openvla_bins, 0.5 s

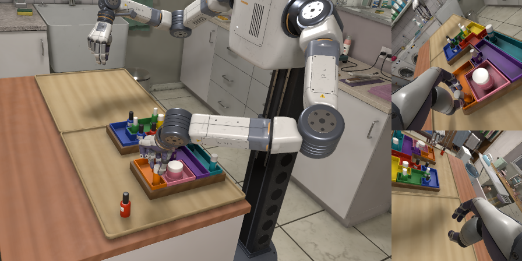R -358 -277 1446, -12 86 50, -14 48 -87, 28, tips 15 25 124, 24 69 125, 6 69 125, -10 40 66, -21 39 60. L -108 104 1054, -14 85 50, 47 50 -72, 18, tips 15 -30 124, 24 -62 125, 6 -63 126, -10 -43 56, -22 -41 51. Base. Camera 715, 12 -86 -49

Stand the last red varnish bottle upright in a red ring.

128 128 128 128 128 128 75 128 128 128 128 128 128 128 128 128 128 128 128 128 128 128 100 124 70 126 128 125 64 128 128 128 128 127 128 128 127 128 128 129 132 128 129 131 128 128 128
